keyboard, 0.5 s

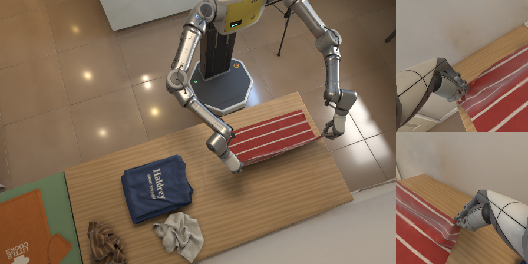R 218 1477 337, 32 94 12, 49 -5 -87, 0, tips 18 45 135, 27 53 135, 7 52 136, -11 51 132. L 687 1478 504, -24 97 -9, -16 5 99, 0, tips 18 -46 133, 27 -51 135, 5 -53 136, -11 -52 132. Base. Camera 2459, 0 94 33, 100 0 0

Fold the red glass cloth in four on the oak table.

R> w1 L> r1 w1
